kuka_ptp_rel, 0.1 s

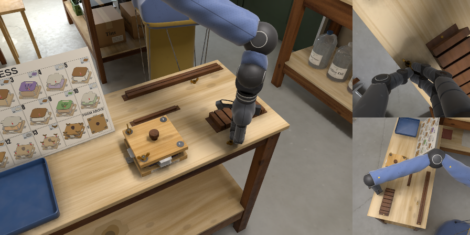R joints 105 2 -121 58 -72 28 -11, 968 28 883, 0 0 -100, -92 39 0, 0, tips 0 -6 176, 15 10 178, -15 7 177. Torso joints 603. Base. Camera 1572 -300 1626, -70 14 -70, 20 98 0

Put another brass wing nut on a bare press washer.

PTP_REL {A1 0.05, A2 0.00, A3 0.00, A4 -0.02, A5 -0.04, A6 0.04, A7 -0.04}
